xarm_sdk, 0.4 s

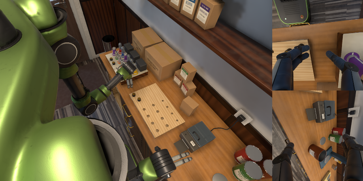R 362 -248 207, 68 -7 -73, 73 -8 68, 126, tips 0 -75 146, 12 74 147, -12 74 147. L 399 392 95, -1 -6 -100, 18 98 -6, 44, tips 0 31 145, 12 -30 146, -12 -30 147. Base. Camera 143 -291 996, 25 53 -81, 90 -44 -2
right.set_servo_cartesian([361.5, -248.1, 206.6, 137.2, 0.0, 84.1])
right.set_gripper_position(850)
right.move_thumb(0.0, -74.9, 145.6)
right.move_index(11.5, 73.7, 146.7)
right.move_middle(-11.5, 73.7, 146.7)
left.set_servo_cartesian([398.7, 391.6, 94.8, -176.7, 0.0, 169.6])
left.set_gripper_position(298)
left.move_thumb(0.0, 31.1, 145.4)
left.move_index(11.5, -29.9, 146.4)
left.move_middle(-11.5, -30.4, 146.6)
base.move(0.0, 0.0, 0.0)

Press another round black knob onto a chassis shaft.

right.set_servo_cartesian([361.5, -248.2, 206.5, 137.2, -0.1, 84.1])
right.move_index(11.5, 73.6, 146.8)
right.move_middle(-11.5, 73.6, 146.8)
left.set_servo_cartesian([402.5, 324.0, 75.4, -176.2, 0.1, 170.2])
left.set_gripper_position(299)
left.move_thumb(0.0, 31.3, 145.4)
left.move_index(11.5, -29.9, 147.0)
left.move_middle(-11.5, -30.3, 146.6)
